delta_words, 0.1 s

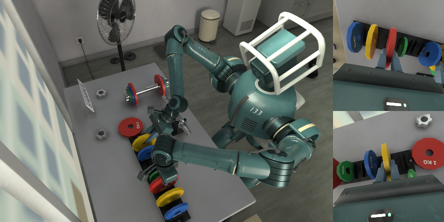R -78 799 537, -61 73 -30, -44 0 90, 12. L -4 767 344, 0 100 0, -44 0 90, 13. Base. Camera 1732, 0 75 66, 100 -1 0

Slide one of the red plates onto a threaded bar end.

R left 1 up 5 tipaway 1 tipright 3 close 12 L up 4 tipaway 0 close 13 B500500500
